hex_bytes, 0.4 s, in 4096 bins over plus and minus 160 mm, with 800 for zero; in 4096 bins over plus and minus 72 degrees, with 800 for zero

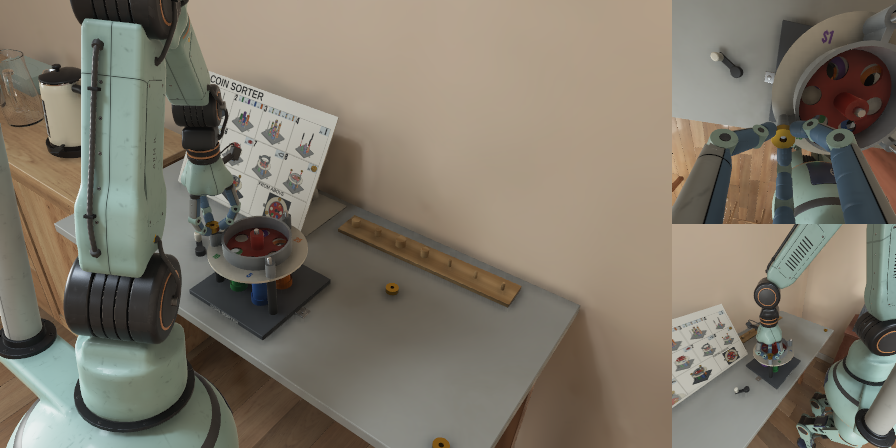R -233 687 929, -1 100 0, 53 0 -85, 20, tips 0 -18 146, 16 7 146, -16 10 147. Base. Camera 847, 1 59 80, 100 -1 0

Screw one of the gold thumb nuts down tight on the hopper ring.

80280380D8057FD97CF5F8007D282083D8208277D383582A800800800
